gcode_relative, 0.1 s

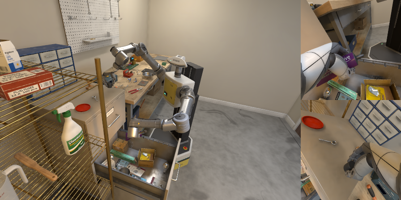R 701 3 1094, 0 0 -100, 94 -34 0, 28, tips 15 27 134, 25 71 136, 6 73 135, -12 67 131. L 532 230 687, -33 -8 -94, 10 99 -12, 14, tips 17 -39 130, 25 -71 133, 7 -66 133, -11 -72 128. Camera 886 1086 1578, -40 -77 -49, -90 42 6

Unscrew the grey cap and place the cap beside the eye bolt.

T1 G91 G1 X1.8 Y-0.2 Z-6.0 A-0.3 B-0.1 C-0.1 S13.1
T2 G91 G1 X0.0 Y-3.3 Z-18.5 A0.0 B-0.7 C-1.7 S0.0
